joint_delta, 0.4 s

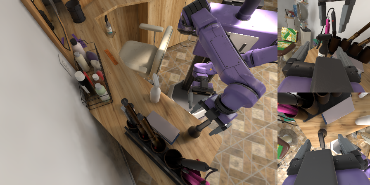R joints 138 -1 39 61 -10 -96 103, 607 -79 248, 19 -16 -97, -62 -79 1, 94. L joints 126 -17 56 103 3 123 -87, 515 -75 184, 98 17 0, 17 -98 0, 94. Torso joints 742. Camera 833 -239 812, -42 -20 -89, -34 94 -5

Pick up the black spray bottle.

R483481492487492520506501 L500500500500500500500500
